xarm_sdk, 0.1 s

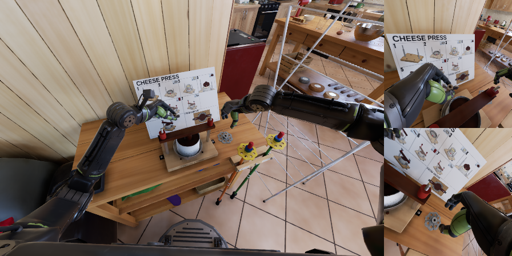R 541 -149 152, 0 -2 -100, 93 37 -1, 47, tips 15 16 124, 24 78 125, 7 78 126, -10 40 66, -21 39 60. L 526 95 193, 15 -70 -70, -98 -20 -1, 5, tips 16 -33 124, 15 -61 126, 7 -45 64, -10 -42 57, -22 -41 52. Base. Head 2 49. Camera 101 3 603, 66 2 -75, 3 -100 0
right.set_servo_cartesian([541.4, -149.4, 152.1, -179.7, 1.3, 111.9])
right.set_gripper_position(415)
right.move_thumb(15.4, 15.8, 124.4)
right.move_index(23.9, 77.7, 125.1)
right.move_middle(6.8, 77.7, 125.5)
right.move_ring(-9.7, 40.3, 66.1)
right.move_little(-21.3, 38.6, 60.0)
left.set_servo_cartesian([525.7, 95.2, 192.6, -179.2, -45.4, -79.2])
left.set_gripper_position(40)
left.move_thumb(16.0, -33.2, 124.2)
left.move_index(15.4, -60.6, 125.7)
left.move_middle(6.5, -44.9, 63.8)
left.move_ring(-9.7, -42.4, 57.1)
left.move_little(-21.9, -41.5, 52.0)
base.move(0.0, 0.0, 0.0)
head.move(1.9, 48.8)

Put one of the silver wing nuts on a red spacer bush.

right.set_servo_cartesian([541.5, -149.7, 152.0, -179.7, 1.3, 111.9])
right.set_gripper_position(418)
right.move_thumb(15.4, 15.8, 124.5)
right.move_index(24.0, 78.0, 125.4)
right.move_middle(6.8, 77.6, 125.6)
right.move_ring(-9.7, 40.4, 66.2)
right.move_little(-21.1, 38.6, 60.0)
left.set_servo_cartesian([522.2, 48.0, 205.6, -179.3, -45.6, -81.2])
left.set_gripper_position(0)
left.move_thumb(16.9, -39.9, 122.3)
left.move_index(16.4, -53.7, 123.7)
left.move_middle(6.5, -44.0, 65.2)
left.move_ring(-9.8, -42.5, 57.2)
left.move_little(-21.6, -41.5, 52.3)
base.move(0.0, -0.2, 0.0)
head.move(1.8, 48.8)
